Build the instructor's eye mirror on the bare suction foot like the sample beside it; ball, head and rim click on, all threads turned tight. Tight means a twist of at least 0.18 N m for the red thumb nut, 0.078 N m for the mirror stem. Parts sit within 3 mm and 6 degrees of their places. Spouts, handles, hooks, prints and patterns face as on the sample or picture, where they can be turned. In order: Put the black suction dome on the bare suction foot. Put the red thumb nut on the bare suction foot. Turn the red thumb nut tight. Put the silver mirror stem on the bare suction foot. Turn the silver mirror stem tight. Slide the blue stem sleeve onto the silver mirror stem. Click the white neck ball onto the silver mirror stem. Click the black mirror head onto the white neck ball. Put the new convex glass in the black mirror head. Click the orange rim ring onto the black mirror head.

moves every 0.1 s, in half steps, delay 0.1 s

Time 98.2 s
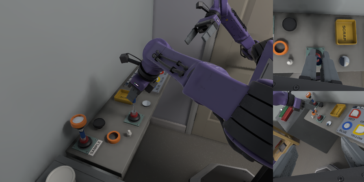C537 R564572437438549439455543579094e661601476 L495603376461589524552500585015e543540284

L500518500
L500520500
L499524498
L500528500
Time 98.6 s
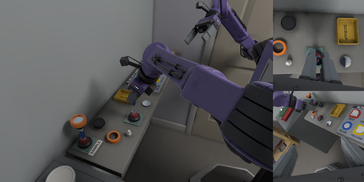C537 R564572437438549439455543579094e661601476 L495606376461589524552500585015e543541284

L499532498
L500534500
L500536500
L500532500
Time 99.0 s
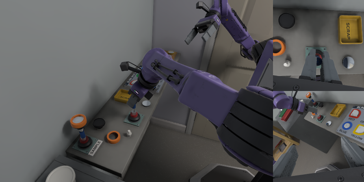C537 R564572437438549439455543579094e661601476 L495611376461589524552500585015e542543285

L500526500
L500520500
L500514500
hold
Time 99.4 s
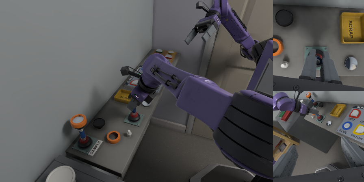C537 R564572437438549439455543579094e661601476 L495615376461589524552500585015e541545285

hold
hold
L500500500500500500513
hold
hold
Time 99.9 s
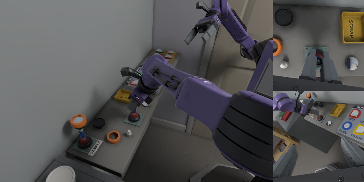C537 R564572437438549439455543579094e661601476 L495615376461589524552500585016e541545285

hold
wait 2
L499480498500494500500
L498458494501488502500
L495430479502480503500
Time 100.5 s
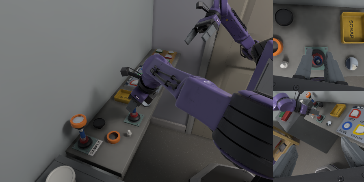C537 R564572437438549439456543579094e661601476 L495614376461589523551500586028e541545285

L494420458502472503506e529454478
L488446429502468503500
L483490407501466504500
L480540400501466504500
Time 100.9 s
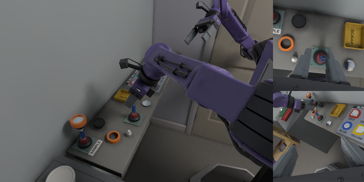C537 R564572437438549438455543579094e661601476 L493604369456588519539500592034e544539282

L481570407502466506500
L486580430501468504500
L494572451501474504500
L497550473
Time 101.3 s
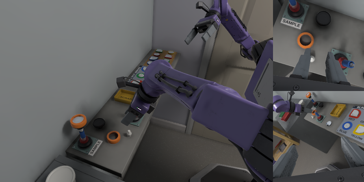C537 R564572437438549439455543579094e661601476 L490614356451587511523500597034e545540275

L498528487501490502500
hold
L501504497500498500500
hold
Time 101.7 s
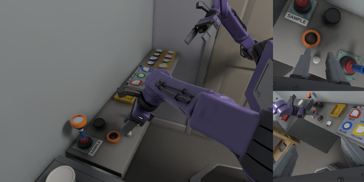C537 R564572437438549439455543579094e661601476 L490618354450586509517500599034e544542274

hold
L500514500
L500530500
L502542499
L500546500
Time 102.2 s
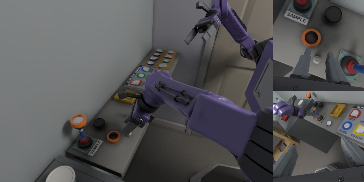C537 R564572437438549439455543579094e661601476 L490621354450586509517500598034e544543275

L503538501
L501530502
hold
hold
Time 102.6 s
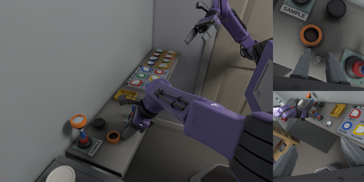C537 R564572437438549439455543579094e661601476 L490626354450586509517500598034e542545276

hold
L500500500500500500466
hold
hold
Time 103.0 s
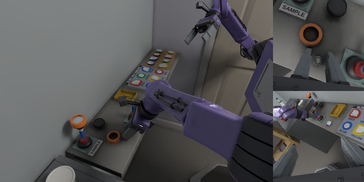C537 R564572437438549439455543579094e661601476 L490627354450586509517500598018e542546276

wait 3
L502476506500506500500
L504452517500514500500
L507418539500526500500
L513398561500534500500
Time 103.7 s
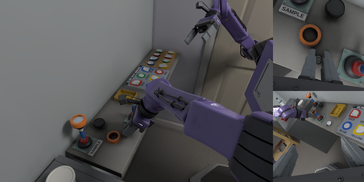C537 R564572437438549439456543579094e661601476 L490625354450586510520500598016e543545275

L517388585500538500500
L520394598500540500500
L519422596500536500500
L517454583500532500500
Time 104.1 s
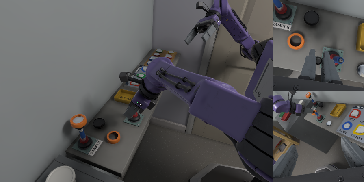C537 R564572437438549439455543579094e661601476 L493608367453586519539501592016e545539280

L511480555
L506492530502512499500
hold
hold
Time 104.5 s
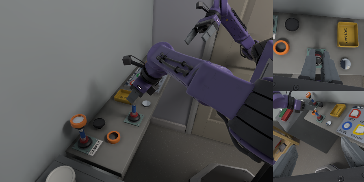C537 R564572437438549439456543579094e661601476 L495604375456586524549501587016e544539283

hold
hold
L500508500
L500514500
L499520498
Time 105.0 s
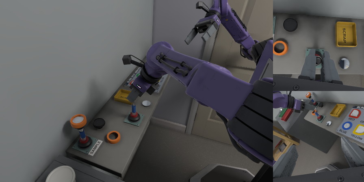C537 R564572437438549439455543579094e661601476 L495604376456586525550500587016e544539283

L499518498
L499518498
L500516500
L500518500
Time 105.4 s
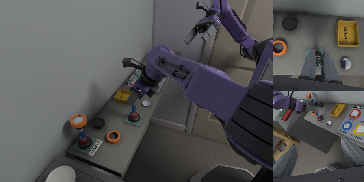C537 R564572437438549439455543579094e661601476 L495607375456586525550500587016e543541283

L500520500
L498522501
L498524501
L497530502
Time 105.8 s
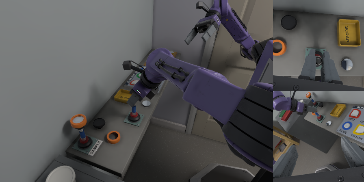C537 R564572437438549439455542579094e661601476 L495608376456586525550500587016e543541284

L497534502
L495536503499500498500
hold
hold
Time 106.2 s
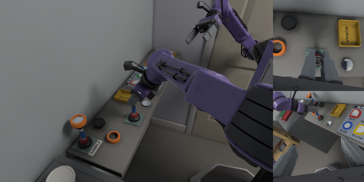C537 R565572437438549439455542579094e661601476 L495609375455585526550500587016e543541284

hold
L498522501
L500508500
L500502500
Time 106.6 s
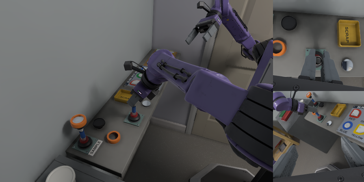C537 R565572437438549439455542579094e661601476 L495609375454585526550500587016e543541284

L500498500
L500496500
hold
hold
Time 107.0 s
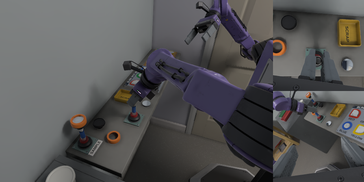C537 R564572437438549439456543579094e661601476 L495609375456586525550500587016e543541283

hold
L500498500
L500500500500500500514
L500502500
hold
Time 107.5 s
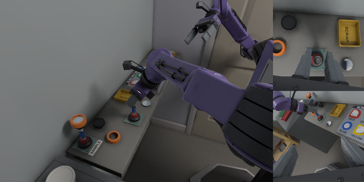C537 R564572437438549439455543579094e661601476 L495608376456586525550500587030e543541283

hold
hold
hold
hold
L496478498500500500533
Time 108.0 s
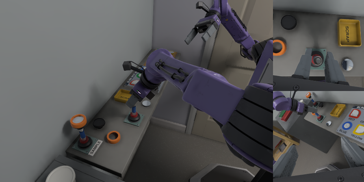C537 R564572437438549439455543579094e661601476 L495609375456586525550500587030e543541284

L484458494500498500500
L451452485501496502500
L417468474
L389502464501496502500
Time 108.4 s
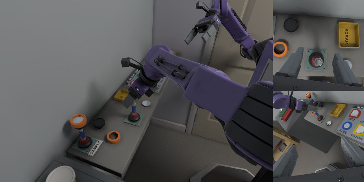C537 R564572437438549439455543579094e661601476 L493605375456586525549500587063e543540283

L375534459501496502500
L375562459501494504500
L382574461501494504500
L401576468501494504500
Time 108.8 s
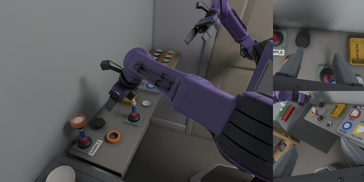C537 R564572437438549439456543579094e661601476 L476607370455586524547500588063e541545284

L423568475
L453548484
hold
hold
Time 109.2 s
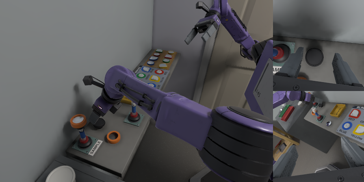C537 R564572437438549439456543579094e661601476 L462618366453585523545500589063e537554287

hold
hold
hold
L497514499
L497526499
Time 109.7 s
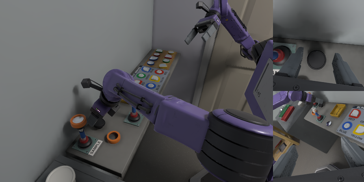C537 R564572437438549439455543579094e661601476 L461618365452585523545500589063e537555287

L497536499502498499500
L497538499
L500532500
L500524500
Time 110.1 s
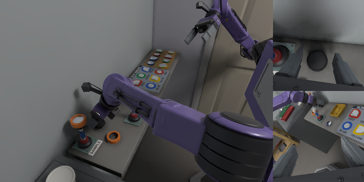C537 R564572437438549439455543579094e661601476 L461623365453585523544500590063e536556287

hold
hold
hold
L500500500500500500460
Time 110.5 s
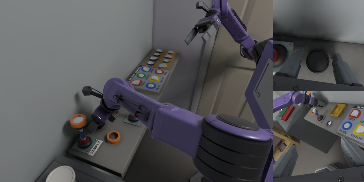C537 R564572437438549439455543579094e661601476 L461626365453585524544500590063e536558287

L500500500500500500460
L500500500500500500460
L500500500500500500490
L500500500500500500490
L500500500500500500490
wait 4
L514478503500504500500
L528452510500506500500
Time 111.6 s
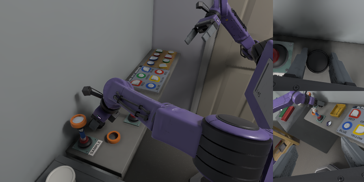C537 R564572437438549439455543579094e661601476 L461626365453585524544500590046e536558287

L556420518500510500500
L577398525500512500500
L596388532500516500500
L606386535500516500500
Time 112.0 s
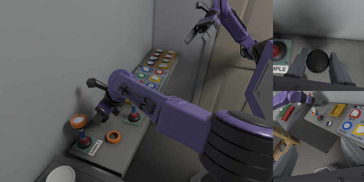C537 R564572437438549439455543579094e661601476 L467617367453585525547500588046e538552285

L615392538500516500500
L620404538500516500500
L607440534499514498500
L587476528499512498500
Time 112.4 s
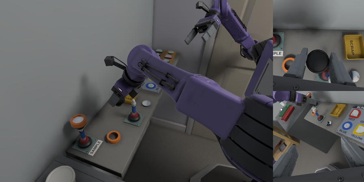C537 R564572437438549438455543579094e661601476 L483600372455584529554500584046e543543281

L556502518
hold
L512504504
L506502501500502500500
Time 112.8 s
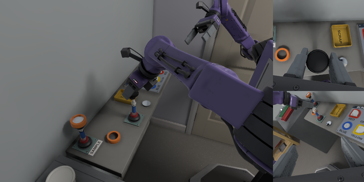C537 R564572437438549439455543579094e661601476 L494598376457585531559500581046e544539280

L503500501
hold
hold
L500506500
L500512500
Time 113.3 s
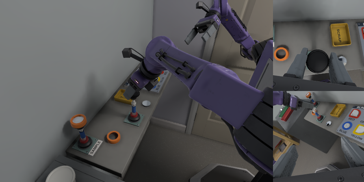C537 R564572437438549439455543579094e661601476 L495598376457585532559500581046e544539279

L500516500
L500518500
L500516500
L500516500
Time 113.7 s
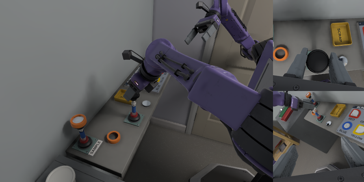C537 R564572437438549439455543579094e661601476 L495600376457585531559500581046e544540280

L500518500
L500522500e498502504
L498526501e499502506
L498530501
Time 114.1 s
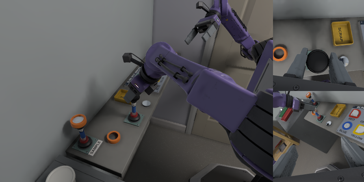C537 R564572437438549439455543579094e661601476 L495602376457585532559500581046e544541280

L497532502
L495534503
hold
L495536503
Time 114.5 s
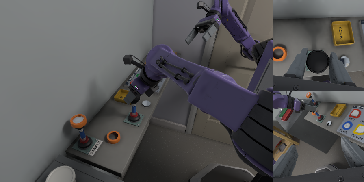C537 R565572437438549439455542579094e660601476 L495603376456584532559500581046e544541280

hold
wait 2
L497520502
L498508501
L500502500
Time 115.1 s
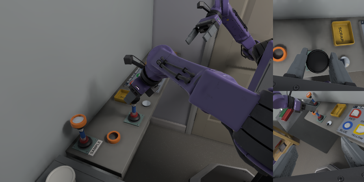C537 R565572437438549439455542579094e660601476 L495603376456584532559500581046e544541280

L500496500
hold
hold
hold
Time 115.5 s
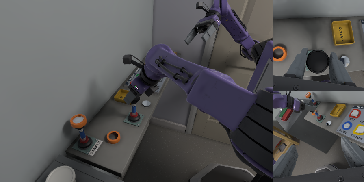C537 R564572437438549439456543579094e660601476 L495603376457585531559500581046e544541280

hold
L500498500
L500500500500500500513
hold
hold
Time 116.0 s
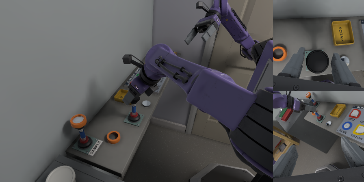C537 R564572437438549439455543579094e660601476 L495603376457585531559500581059e544540280

hold
hold
L500502500
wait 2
L501480502500502500500
L506458508500504500500
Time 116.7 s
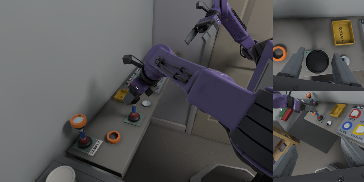C537 R564572437438549439455543579094e660601476 L495603376457585531559500581059e544541280

L516436528499508498500
L530432552499512498493
L544460576498514497500
L556500593498514497500
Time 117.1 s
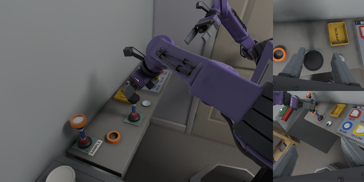C537 R564572437438549439455543579094e660601476 L496596379459585532562500579052e545538282

L556546593498514497500
L549582583499514498500
L539606565499514498500
L530616548499514498500
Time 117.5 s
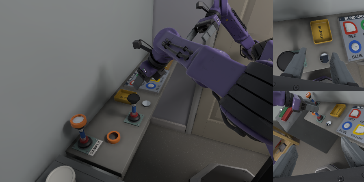C537 R564572437438549439456543579094e660601476 L505601393463586534568500573052e543540295

L520610530498512497500
L512592518499512498500
L506560508
hold
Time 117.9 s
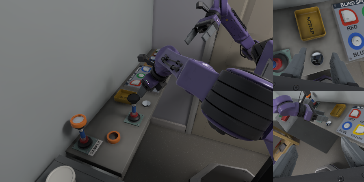C537 R564572437438549439456543579094e660601476 L508617398466587536572500569052e540546299

hold
hold
hold
hold
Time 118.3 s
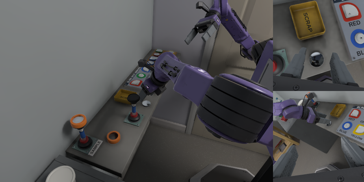C537 R564572437438549439455543579094e660601476 L509619399466587536573500568052e539547299

L500514500
L500528500499500498500
L500542500
L499544498
L499536498
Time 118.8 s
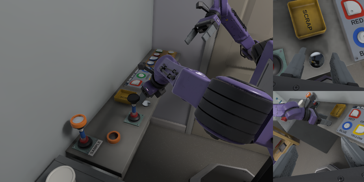C537 R564572437438549439455543579094e660601476 L509623399467587536573500568052e539549300

L501528497
hold
hold
hold
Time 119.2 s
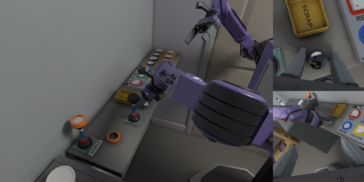C537 R564572437438549439455543579094e660601476 L509627398467587536573500568052e538551301

L500500500500500500480
hold
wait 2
L500500500500500500494
hold
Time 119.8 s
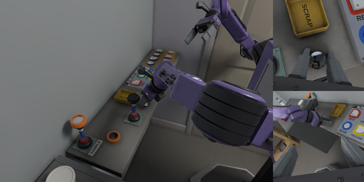C537 R564572437438549439455543579094e660601476 L509628399467587536573500568037e538551301

hold
L500478500500496500500
L499454498500494500500
L497420495500492500500
L495394489500490500500
L488378479500488500500
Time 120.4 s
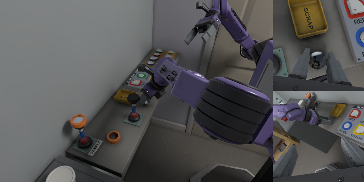C537 R564572437438549439455543579094e660601476 L508623398466587535572500569037e539549300

L484370470500488500500
L473376453500488500500
L464388435500488500500
L453418416500486500500
